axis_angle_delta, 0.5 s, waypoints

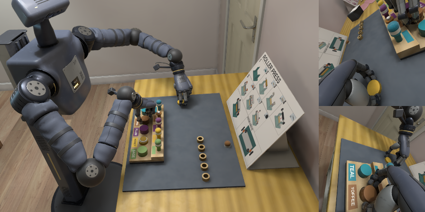R 383 18 54, -1 -1 -100, 41 91 -1, 43, tips 15 17 124, 24 75 125, 5 76 125, -10 41 58, -22 39 53. L 525 194 22, 0 0 -100, -44 90 0, 32, tips 15 -23 124, 24 -68 125, 6 -70 125, -10 -43 56, -22 -42 51. Base. Camera 679 -893 848, -19 77 -61, 98 17 -9

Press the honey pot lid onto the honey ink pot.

right position: 0.1 0.4 1.7; rotation: 0.67 -0.74 0.01 1.1; gripper: 4.2; thumb: -0.1 0.0 0.0; index: -0.1 0.1 0.1; middle: 0.0 0.0 0.0; ring: 0.0 0.0 0.7; little: 0.1 0.0 0.6
left position: 0.0 0.0 -0.2; rotation: -0.89 -0.39 -0.25 0.1; gripper: 1.6; thumb: 0.1 -1.8 -0.4; index: -0.1 0.8 -0.2; middle: 0.0 0.8 -0.3; ring: 0.0 0.0 0.0; little: 0.1 0.0 0.0
base: 0.0 0.0 0.0
